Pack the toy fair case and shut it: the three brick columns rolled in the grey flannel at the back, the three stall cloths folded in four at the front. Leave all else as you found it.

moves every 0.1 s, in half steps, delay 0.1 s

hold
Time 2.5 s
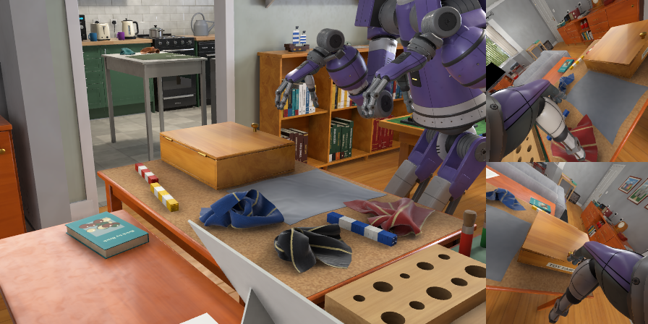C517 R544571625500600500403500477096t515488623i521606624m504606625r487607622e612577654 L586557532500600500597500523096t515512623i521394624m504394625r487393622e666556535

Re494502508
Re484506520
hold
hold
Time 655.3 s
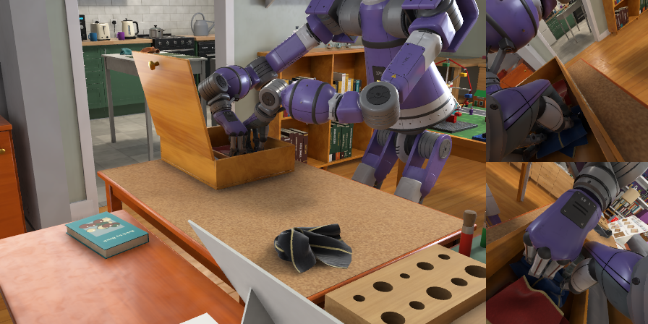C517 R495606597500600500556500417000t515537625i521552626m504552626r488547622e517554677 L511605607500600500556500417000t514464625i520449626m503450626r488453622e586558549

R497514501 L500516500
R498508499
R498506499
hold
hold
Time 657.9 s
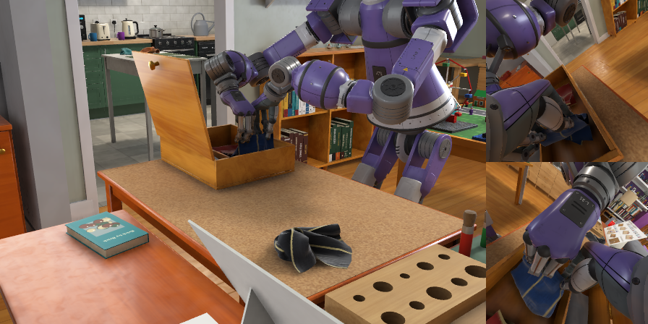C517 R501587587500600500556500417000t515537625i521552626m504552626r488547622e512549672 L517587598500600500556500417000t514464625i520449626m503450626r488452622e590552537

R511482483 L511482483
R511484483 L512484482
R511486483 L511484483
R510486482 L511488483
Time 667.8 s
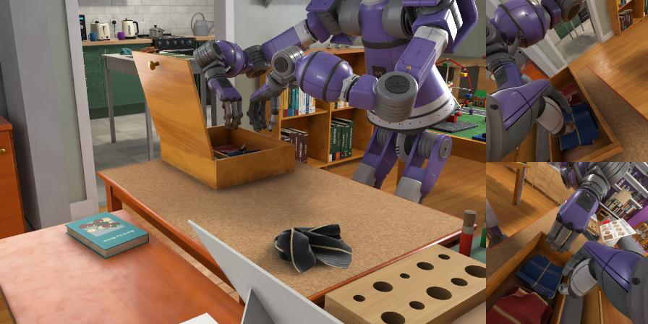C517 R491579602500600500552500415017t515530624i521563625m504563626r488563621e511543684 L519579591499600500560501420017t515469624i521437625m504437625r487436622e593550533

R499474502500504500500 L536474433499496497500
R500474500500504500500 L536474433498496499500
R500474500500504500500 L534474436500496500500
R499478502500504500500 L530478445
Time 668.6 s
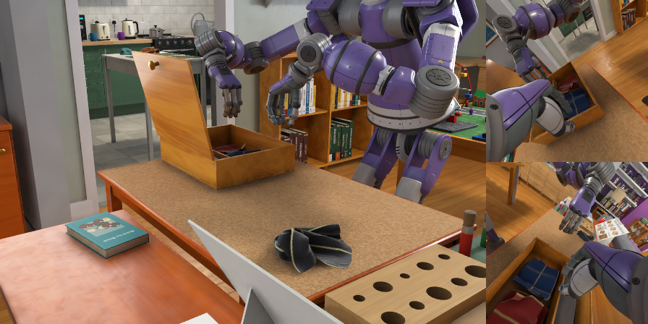C517 R491572603500600500549500413017t515530624i521563625m504563626r488563621e510541685 L529572572499600500563500422017t515469624i521437625m504437625r487436622e607545522

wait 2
R500508510500498500500
R503518521500492500500
R507530536500488500500
R508538544500484500500
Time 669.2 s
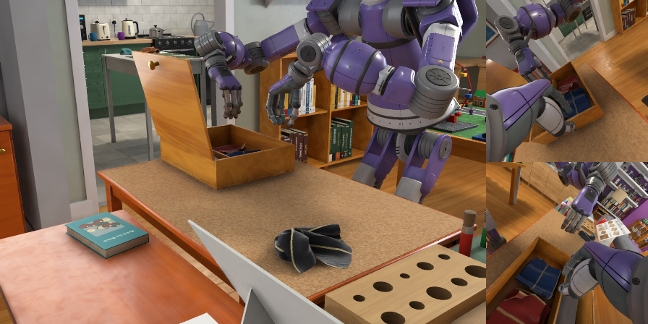C517 R492574605500600500552500414017t515530624i521563625m504563626r488563621e511541688 L529572572500600500563500422017t515469624i521437625m504437625r487436622e606545522

R510542548500482500500
R510542548500482500500
R509542550500482500500
R508542549500482500500
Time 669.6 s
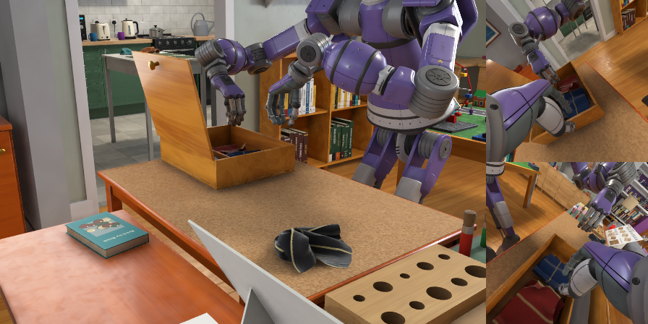C517 R494583615500600499562500421017t515530624i521563625m504563626r488563621e515542695 L529572572499600500563500422017t515469624i521437625m504437625r487436622e606545522

R508540542503484499500
R507538532503490499500
R507536522500494500500
R506532516500498500500
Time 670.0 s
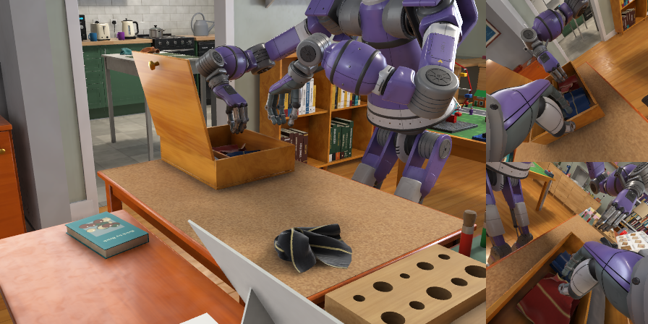C517 R495591623500600500569500427017t515530624i521563625m504563626r488563621e517543699 L529572572500600500563500422017t515469624i521437625m504437625r487436622e606545522

R505530511
R505532511
R505530506
R507526505
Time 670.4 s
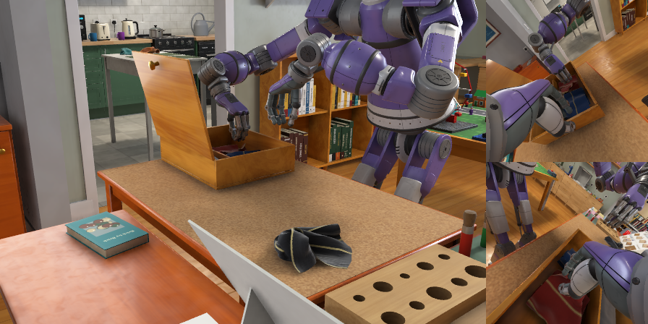C517 R496597625500600500569500428017t515530624i521563625m504563626r488563621e519545700 L529572572500600500563500422017t515469624i521437625m504437625r487436622e606545522

R509520501
R511514498
R513510495
R515508493
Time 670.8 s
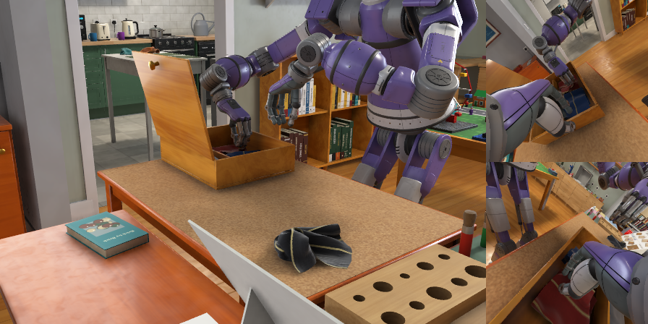C517 R498601625500600500569500428017t515530624i521563625m504563626r488563621e520546700 L529572572500600500563500422017t515469624i521437625m504437625r487436622e606545522

R514506490
R514506490
R513508492
R510510492
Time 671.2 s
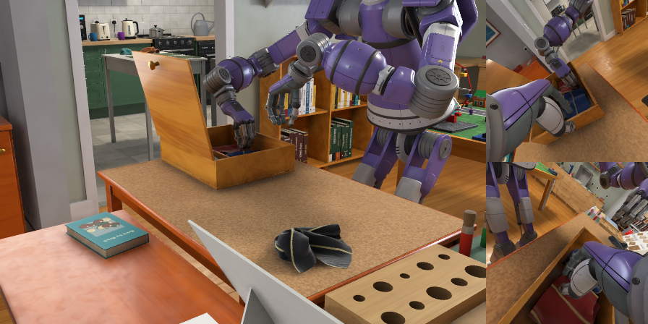C517 R501603624500600500569500428017t515530624i521563625m504563626r488563621e521547700 L529572572500600500563500422017t515469624i521437625m504437625r487436622e606545522

R509510494
R507510493
R507510493
R506510495
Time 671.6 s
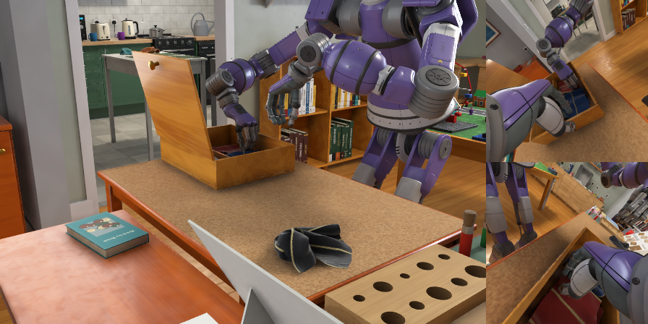C517 R503605622500600500569500428017t515530624i521563625m504563626r488563621e521548699 L529572572500600500563500422017t515469624i521437625m504437625r487436622e606545522

R505508496
R504506498
hold
hold
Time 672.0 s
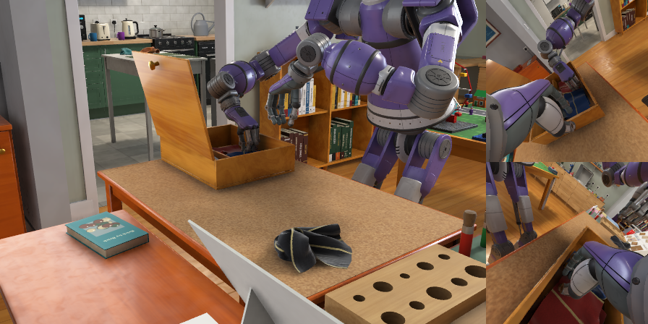C517 R504606622500600500569500428017t515530624i521563625m504563626r488563621e521549699 L529572572500600500563500422017t515469624i521437625m504437625r487436622e606545522

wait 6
R498502499
R498504499
R500504500
R500504500
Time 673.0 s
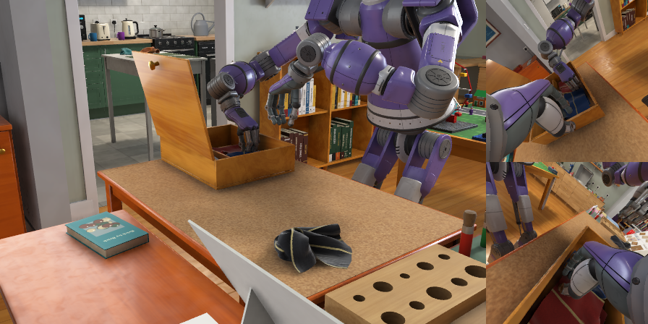C517 R504607621500600500569500428017t515530624i521563625m504563626r488563621e521549698 L529572572500600500563500422017t515469624i521437625m504437625r487436622e606545522

R500504500
R500504500
hold
R500504500t500501500
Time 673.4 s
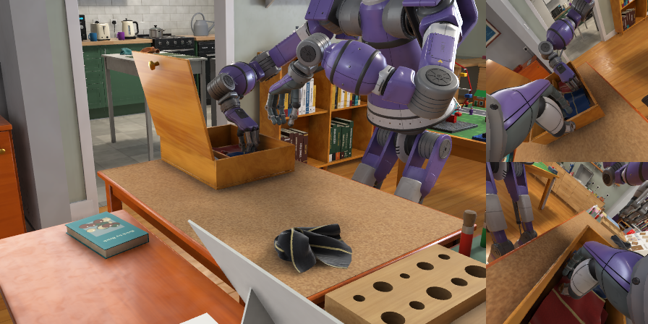C517 R504607621500600500569500428017t515530624i521563625m504563626r488563621e521549698 L529572572500600500563500422017t515469624i521437625m504437625r487436622e606545522

hold
hold
Rt499500500
hold
Rm500499499
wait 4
R499496502m500501501
R498490503
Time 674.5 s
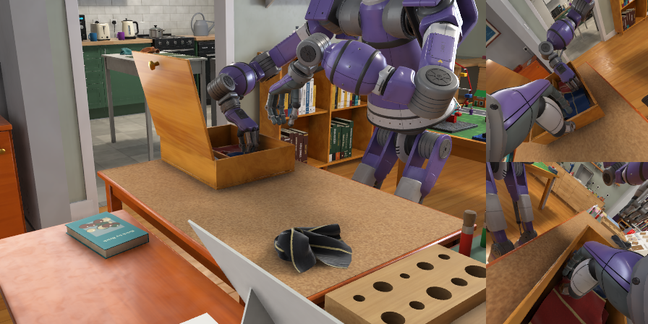C517 R504608621500600500569500428016t515531624i521563625m504562625r488563621e521549698 L529572572500600500563500422017t515469624i521437625m504437625r487436622e606545522

R495482504t501500500
R495474504
R496472499
R497472493500504500500
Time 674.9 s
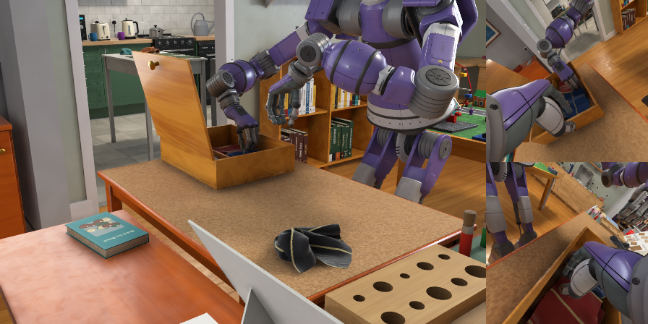C517 R503603622500600500569500428017t515531624i521563625m504563626r488563621e521548699 L529572572500600500563500422017t515469624i521437625m504437625r487436622e606545522

R497472483500508500500
R496472478500510500500
R496478473500510500500
R498484472500512500500
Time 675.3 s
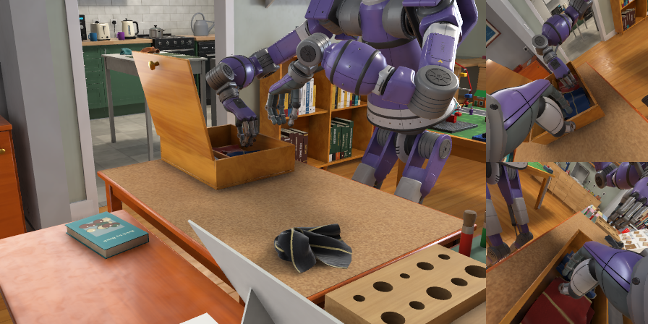C517 R502598619500600500565500424017t515531624i521563625m504563626r488563621e519547698 L529572572500600500563500422017t515469624i521437625m504437625r487436622e606545522

R497494469500512500500
R497502466500512500500
R497510469500510500500
R497512476500508500500
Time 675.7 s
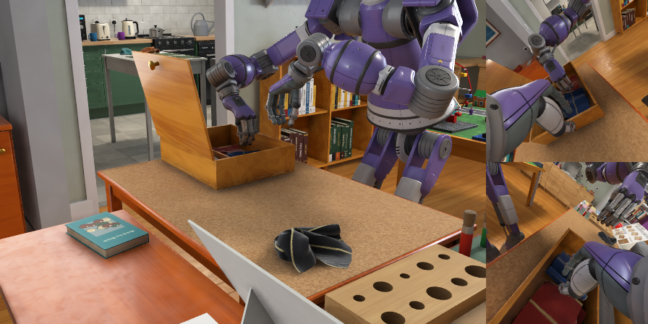C517 R502597612500600500559500419017t515531624i521563625m504563626r488563621e519549694 L529572572500600500563500422017t515469624i521437625m504437625r487436622e606545522

R497516486
R496518495499502502500
R495522504
R495522507
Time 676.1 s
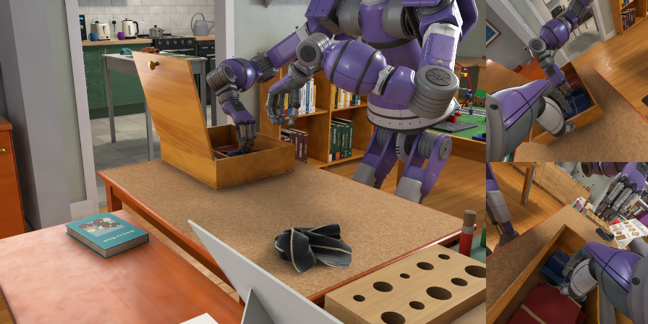C517 R501600610500600500556500417017t515531624i521563625m504563626r488563621e519551692 L529572572500600500563500422017t515469624i521437625m504437625r487436622e606545522

R495520507
R497518505
R497516505
R497516505
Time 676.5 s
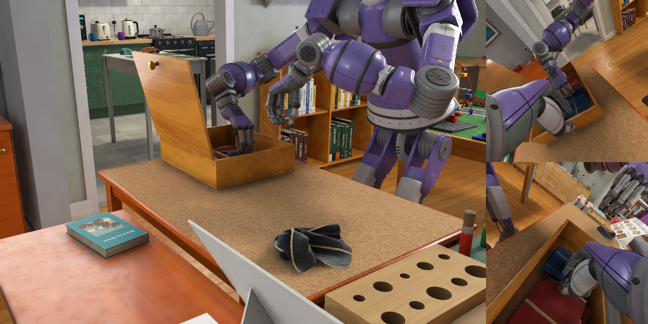C517 R500604611500600500556500417017t515531624i521563625m504563626r488563621e520552692 L529572572500600500563500422017t515469624i521437625m504437625r487436622e606545522

R497512505
R498508503
R499504502
hold
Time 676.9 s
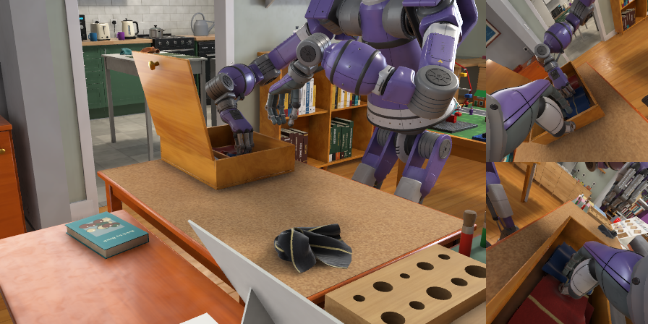C517 R499607612500600500556500417017t515531624i521563625m504563626r488563621e520552692 L529572572500600500563500422017t515469624i521437625m504437625r487436622e606545522

Rt499500500
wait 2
Rt500499500
R500502500
hold
R500504500
R500504500
R500504500
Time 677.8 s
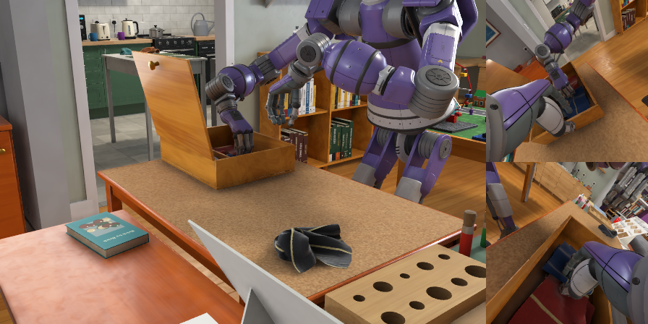C517 R499607612500600500556500417017t515531624i521563625m504563626r488563621e520552692 L529572572500600500563500422017t515469624i521437625m504437625r487436622e606545522

R500504500
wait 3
Rt500500501
R500504500
hold
hold
R499502502t501499500
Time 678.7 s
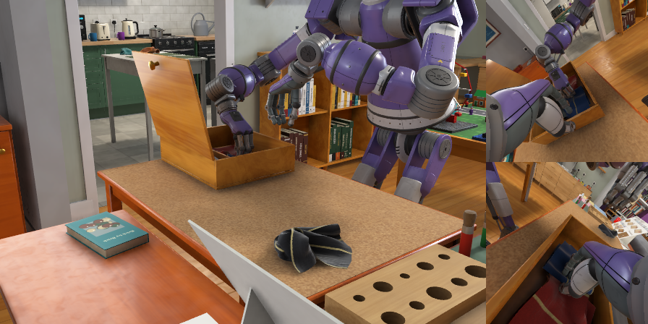C517 R499607612499600500556500417016t515532625i521563625m504563626r488563621e521552692 L529572572500600500563500422017t515469624i521437625m504437625r487436622e606545522

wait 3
R500496500
R500490500t500498500
R500480500
R500474500t500499500
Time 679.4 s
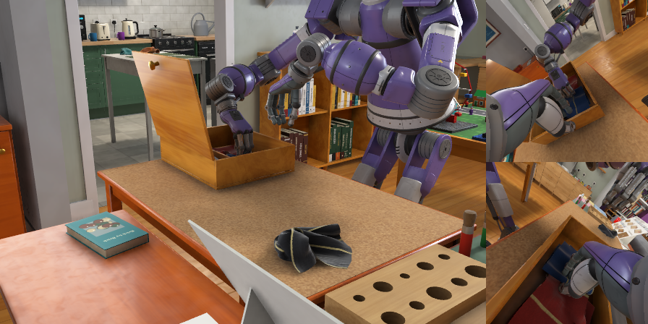C517 R499606612500600500556500417017t515530625i521563625m504563626r488563621e520552693 L529572572500600500563500422017t515469624i521437625m504437625r487436622e606545522

R500470500t500501500
R500468500
R499466497
R498466496
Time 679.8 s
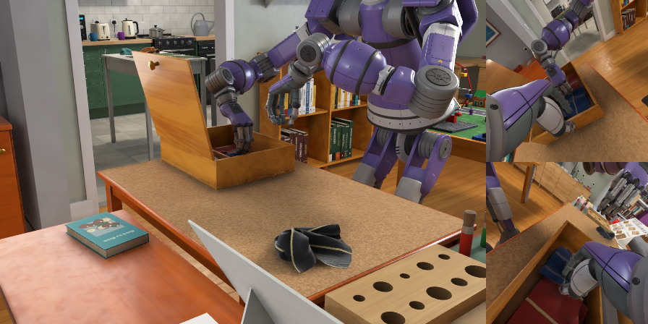C517 R499600612499600500556500417017t515531625i521563625m504563626r488563621e519550693 L529572572500600500563500422017t515469624i521437625m504437625r487436622e606545522

R496460495
R493454493
R490452490500502500500
R489450488
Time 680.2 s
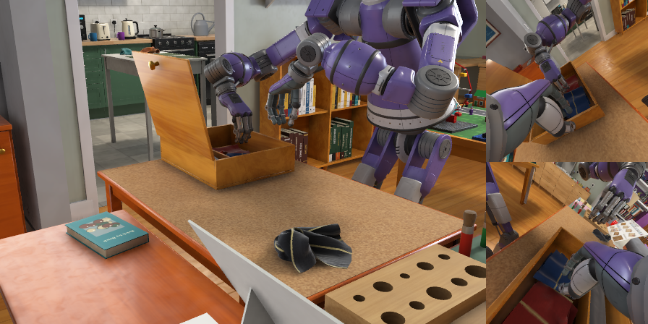C517 R498591611499600500556500417017t515531625i521563625m504563626r488563621e517547692 L529572572500600500563500422017t515469624i521437625m504437625r487436622e606545522

R487448484501506498500
R485448480499512497500
R480446476498518499500
R480450476500520500500
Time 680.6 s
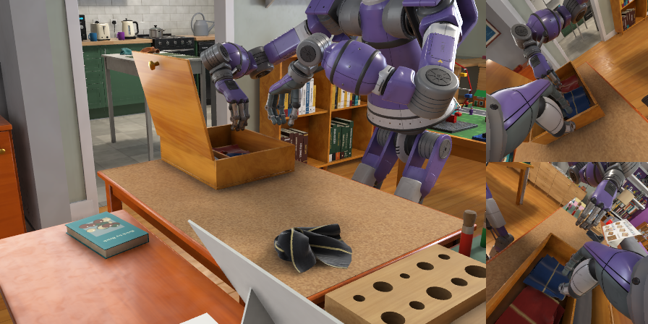C517 R495581607501600500551500414017t515531625i521563625m504563626r488563621e513544689 L529572572500600500563500422017t515469624i521437625m504437625r487436622e606545522

R481456478500518500500
R487468484500512500500
R494484491500508500500
hold
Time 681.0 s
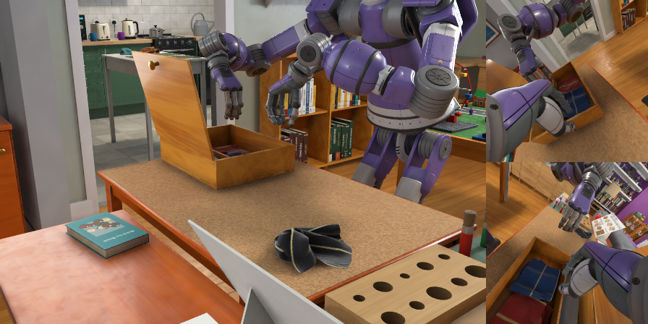C517 R492572603500600500541500409017t515531625i521563625m504563626r488563621e511543687 L529572572500600500563500422017t515469624i521437625m504437625r487436622e606545522

hold
hold
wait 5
B500501500
B500504500
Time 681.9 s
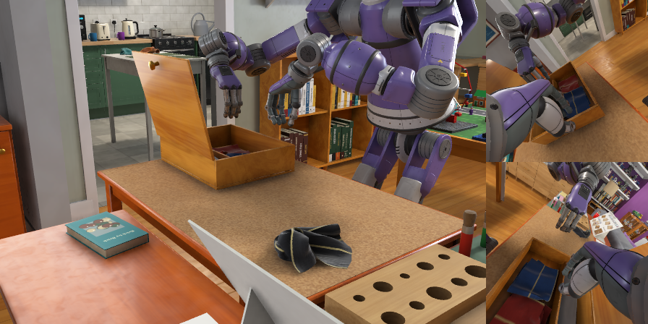C517 R492572603500600500540500408017t515531625i521563625m504563626r488563621e512543687 L529572572500600500563500422017t515469624i521437625m504437625r487436622e606545522

B500509500
B500514500
B500519500
B500524500
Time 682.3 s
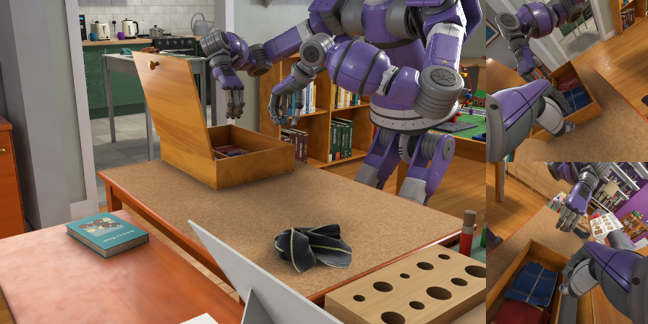C517 R495572599500600500540500408017t515531625i521563625m504563626r488563621e514543682 L532572568500600500563500422017t515469624i521437625m504437625r487436622e609545518

R501500498 B500527499
B500531499
B500533500
B500536500
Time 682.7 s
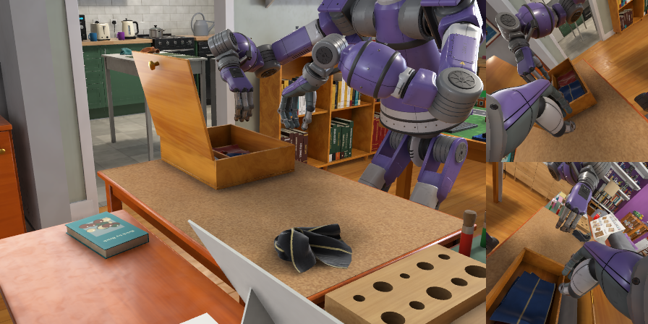C517 R502572588500600500540500408017t515531625i521563625m504563626r488563621e522543672 L539572558500600500563500422017t515469624i521437625m504437625r487436622e616545508

B500537500
B500539499
B500540499
B500540499
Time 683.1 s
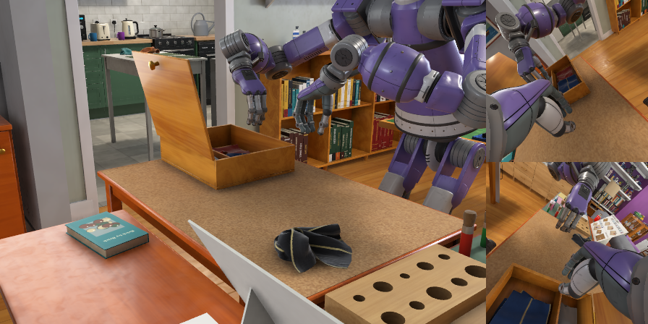C517 R511572575500600500540500408017t515531625i521563625m504563626r488563621e531543659 L548572545500600500562500422017t515469624i521437625m504437625r487436622e625545494

B500538500
B500536500
B500535500
B500532499
